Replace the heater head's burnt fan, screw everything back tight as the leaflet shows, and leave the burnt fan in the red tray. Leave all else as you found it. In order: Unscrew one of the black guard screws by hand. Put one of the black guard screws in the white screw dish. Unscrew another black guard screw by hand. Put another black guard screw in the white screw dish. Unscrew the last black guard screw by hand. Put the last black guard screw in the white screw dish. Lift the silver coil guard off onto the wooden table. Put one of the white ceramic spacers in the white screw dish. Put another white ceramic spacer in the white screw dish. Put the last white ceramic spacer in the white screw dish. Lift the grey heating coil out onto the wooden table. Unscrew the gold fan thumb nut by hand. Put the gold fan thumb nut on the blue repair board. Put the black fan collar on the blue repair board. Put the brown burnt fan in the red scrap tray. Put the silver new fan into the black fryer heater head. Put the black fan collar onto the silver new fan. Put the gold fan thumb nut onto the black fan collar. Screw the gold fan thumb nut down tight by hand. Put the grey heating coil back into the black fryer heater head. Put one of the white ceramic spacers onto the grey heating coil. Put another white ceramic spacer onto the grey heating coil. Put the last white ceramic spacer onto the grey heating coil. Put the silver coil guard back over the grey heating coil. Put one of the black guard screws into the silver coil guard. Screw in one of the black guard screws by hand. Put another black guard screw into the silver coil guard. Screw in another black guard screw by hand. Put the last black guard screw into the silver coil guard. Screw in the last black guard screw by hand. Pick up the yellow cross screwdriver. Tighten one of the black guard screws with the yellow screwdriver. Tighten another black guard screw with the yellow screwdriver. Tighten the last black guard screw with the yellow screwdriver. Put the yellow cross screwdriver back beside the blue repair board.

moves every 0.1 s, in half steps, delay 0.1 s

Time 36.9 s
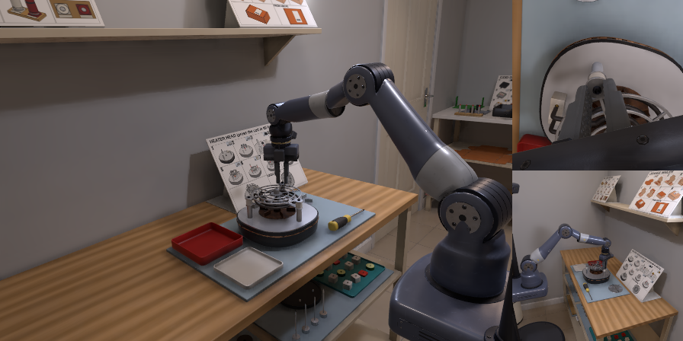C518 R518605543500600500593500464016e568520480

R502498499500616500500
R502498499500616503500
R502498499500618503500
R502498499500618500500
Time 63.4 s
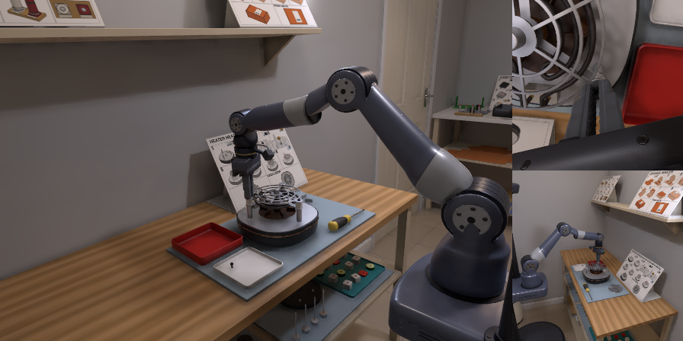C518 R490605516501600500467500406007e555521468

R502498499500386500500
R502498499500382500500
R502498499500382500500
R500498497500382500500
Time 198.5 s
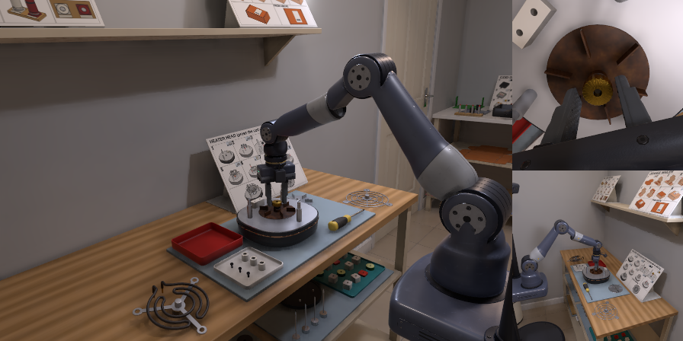C518 R512614521500600500599500516039e566514470

R503498500500618503500
R502498499500618503500
R502498499500618500500
R502500499500620500500
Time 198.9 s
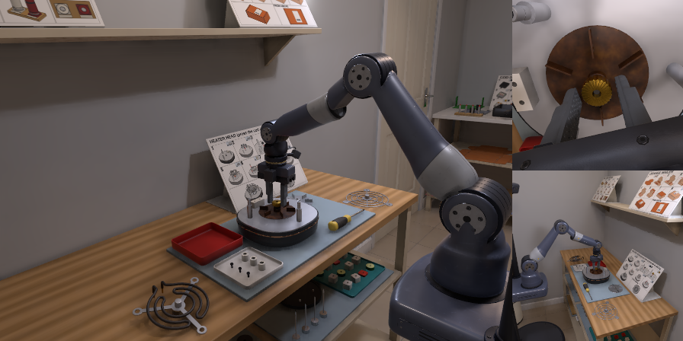C518 R512614521499600500574500433039e566514470

R502498499498618501500
R503498500500618503500
R503498500501618502500
R502498499500598500461
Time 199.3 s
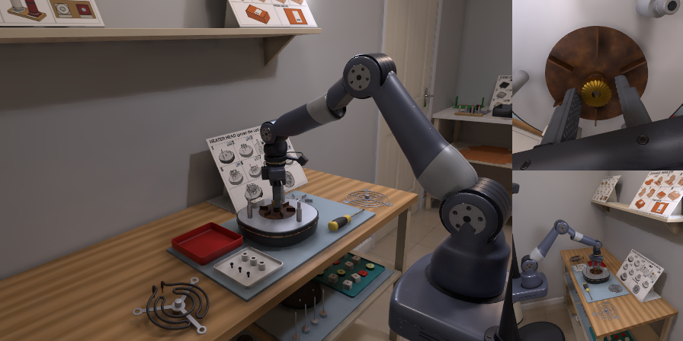C518 R512614521500600500494500400039e566514470

R502498499500552500500
R502500499500516500500
hold
hold
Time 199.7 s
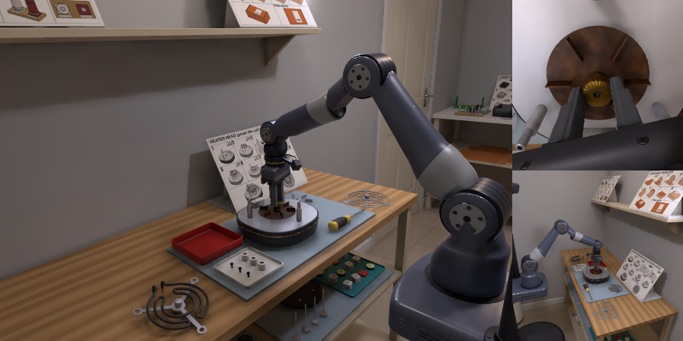C518 R512614521500600501450501414029e566514470

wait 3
R502498496500450500500
R502498496500400500500
R502498496500382500500
R502498496500380500500
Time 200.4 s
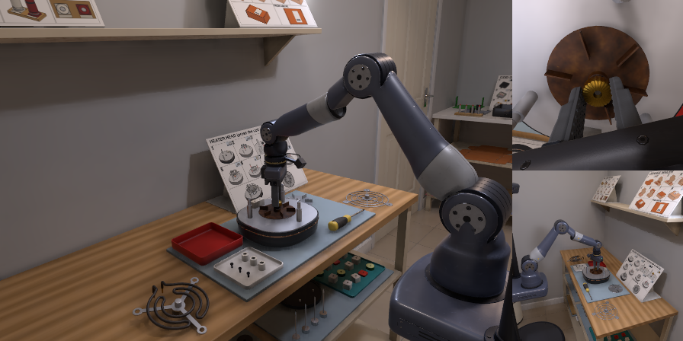C518 R512614521500600501484500401028e566514470

R502498496502380499500
R502498496502380499500
R502498496502380499500
R502498496502378499500
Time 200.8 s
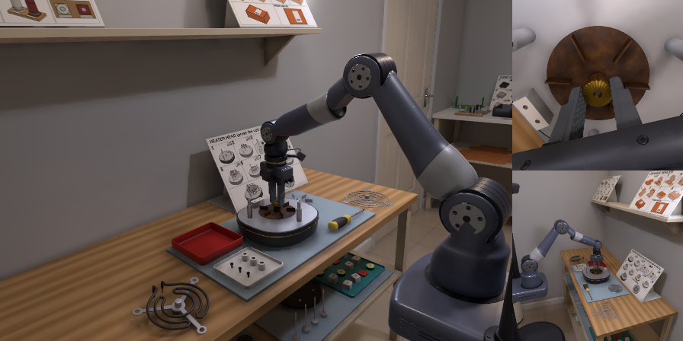C518 R512614521499600500566500425028e566514470

R502498496502380499500
R502498496499380498500
R502498496499380498500
R502498496499380498500
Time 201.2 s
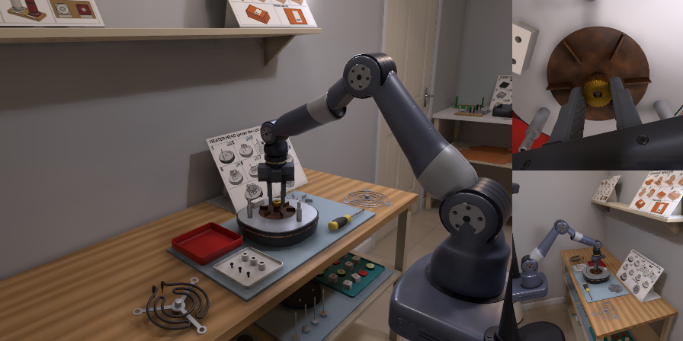C518 R512614521500600500600500505028e566514470

R502498496500380497500
R502498496502378499500
R502498496502378499500
R502498496500378497500
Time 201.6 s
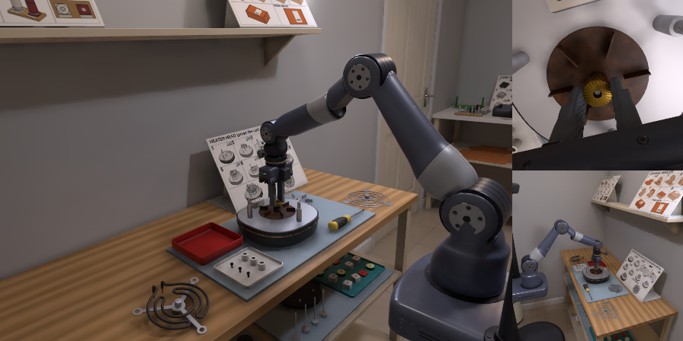C518 R512614521500600500558500581028e566514470

R502498496500380497500
R502498496502382499500
R502498496502378499500
R502498496502380499500
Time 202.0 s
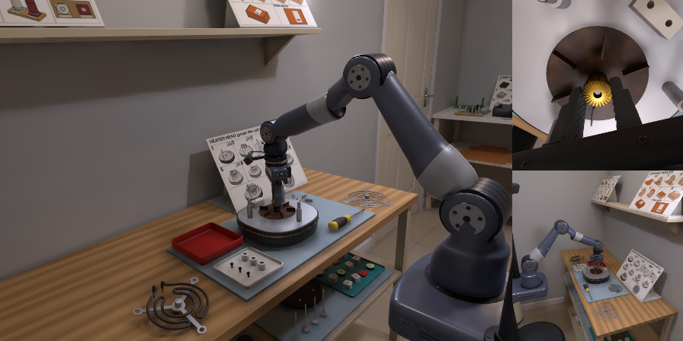C518 R512614521500600500472500596028e566514470

R502498496502380499500
R502498496502380499500
R502498496502378499500
R502498496500378500500
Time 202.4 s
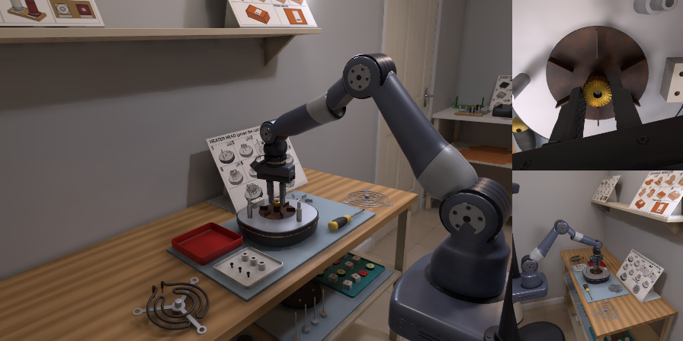C518 R512614521500600500408500539028e566514470

R502498496499380498500
R502498496500390497500
R502498496500430500500
R502498496500474500500
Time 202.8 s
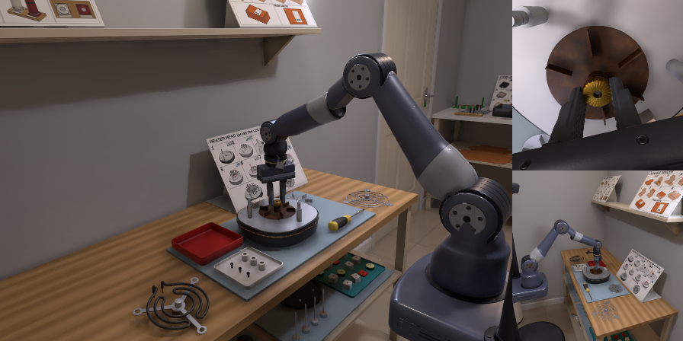C518 R512614521500600500411500454028e566514470

hold
hold
R502498499500500500500
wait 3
R502498499500500500511
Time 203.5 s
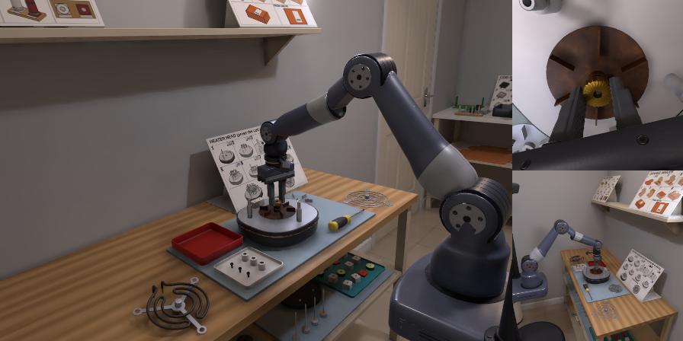C518 R512614521500600501416500445028e566514470

hold
hold
hold
R502498499500516500500
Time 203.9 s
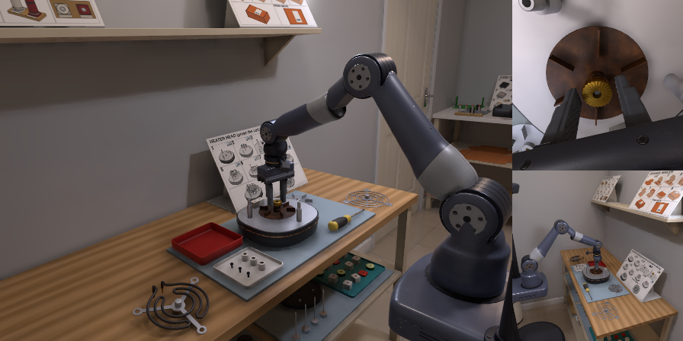C518 R512614521500600501416500445039e566514470

R503498498500562500500
R503498498498600501500
R502498499498614501500
R503500500500616500500
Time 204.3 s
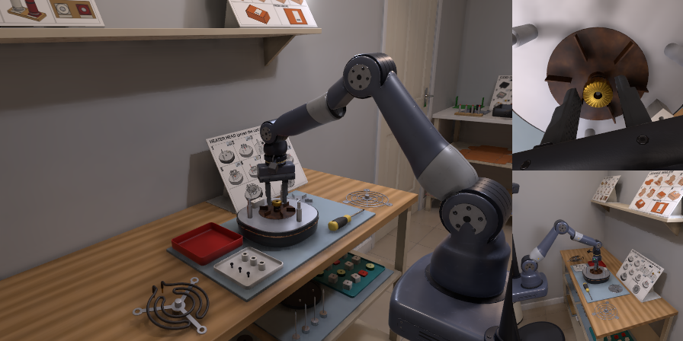C518 R512614521500600500400500495039e566514470

R502500499500618500500
R502498499498618501500
R502498499500618503500
R502498499500618500500
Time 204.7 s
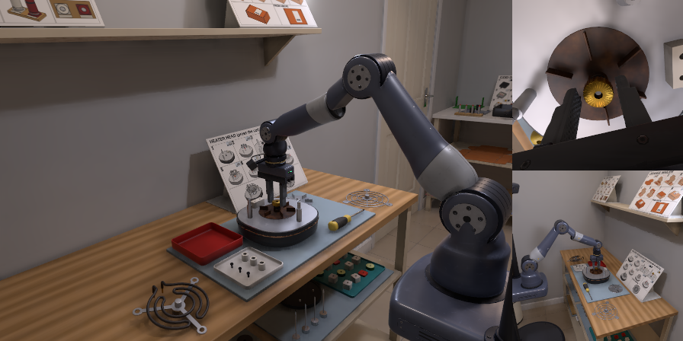C518 R512614521500600500434500576039e566514470

R502498499500616500500
R503498500498616501500
R504498499498618501500
R502498499500618500500
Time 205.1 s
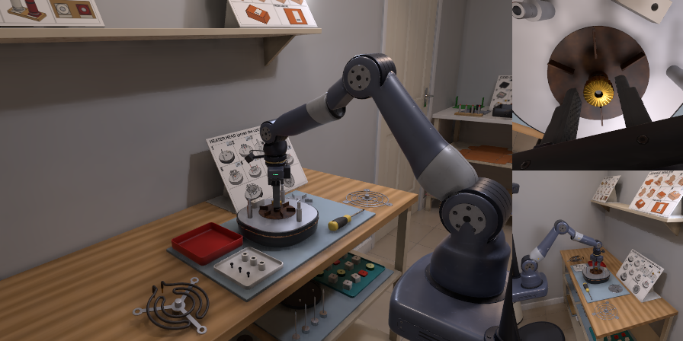C518 R512614521500600499517501599039e566514470

R502498499500618500500
R502498499500618503500
R502500499500618503500
R502500499500618500500
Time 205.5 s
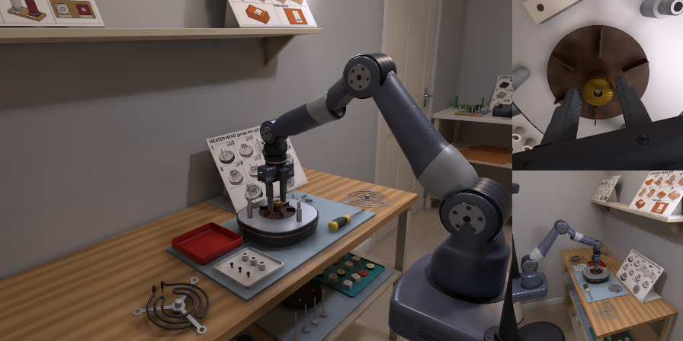C518 R512614521500600500588500548039e566514470

R502498499500616500500
R502498499500616503500
R503498500500618503500
R503498500498620501500
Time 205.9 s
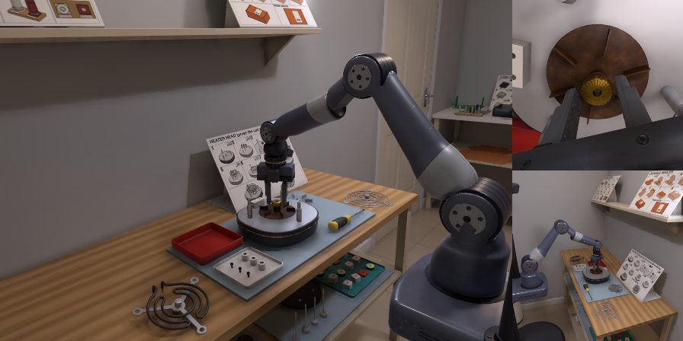C518 R512614521500600500592500462039e566514470

R502498499498618501500
R502498499500618500500
R502498499500616500500
R502500499501618502500
